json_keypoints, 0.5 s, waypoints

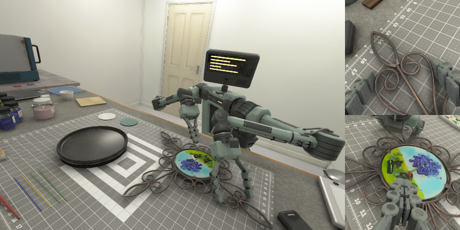R 425 283 65, 12 82 -57, 99 -15 0, 0. L 433 533 21, 13 70 -71, 98 -19 0, 90. Camera 777 756 403, -41 -83 -39, -91 40 11
{"right": {"points": [410.0, 185.1, 133.1, 415.1, 284.4, 65.2, 434.9, 281.4, 65.2]}, "left": {"points": [417.2, 449.8, 105.7, 486.9, 522.9, 21.0, 379.3, 543.4, 20.9]}}

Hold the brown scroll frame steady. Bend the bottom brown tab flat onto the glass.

{"right": {"points": [482.4, 103.7, 154.4, 441.4, 192.2, 75.6, 513.7, 196.0, 75.6]}, "left": {"points": [417.3, 449.7, 105.8, 482.0, 524.0, 20.9, 383.8, 542.4, 21.1]}}
